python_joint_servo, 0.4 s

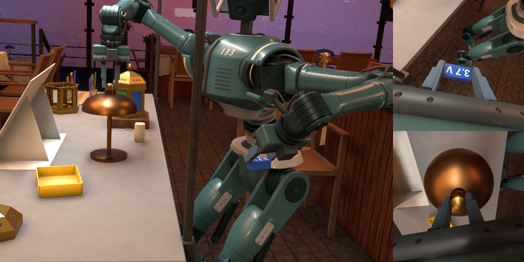R joints 128 36 -113 106 -62 84 161, 421 -144 241, 1 0 -100, -99 17 -1, 27. L joints 82 114 -87 100 -40 96 -102, 232 455 172, 2 -75 -66, -100 -3 1, 51. Torso joints 346. Base. Camera 816 1340 485, -42 -88 -24, -91 41 6
right.servo_j([2.226, 0.633, -1.974, 1.843, -1.075, 1.459, 2.817])
right.gripper.move(0.027)
left.servo_j([1.427, 1.992, -1.523, 1.752, -0.705, 1.672, -1.775])
left.gripper.move(0.051)
torso.move(0.346)
base.move(0.000, 0.000, 0.000)

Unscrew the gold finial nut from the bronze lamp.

right.servo_j([2.199, 0.643, -1.943, 1.845, -1.095, 1.476, 2.625])
right.gripper.move(0.000)
left.gripper.move(0.041)
